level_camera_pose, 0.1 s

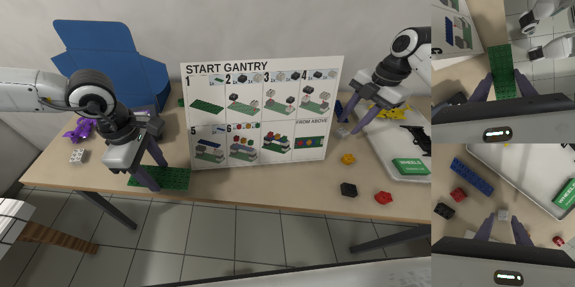R 445 437 427, 0 100 -1, 37 -1 -93, 48. L -151 431 235, 16 99 -1, -9 0 -100, 62. Base. Head -6 52. Camera 1291, 0 78 62, 100 0 0
R611609357500600499537499407048 L462608309516599499491500400062 B500500500 E500500

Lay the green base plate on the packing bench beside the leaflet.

L476608308517599499493500400052
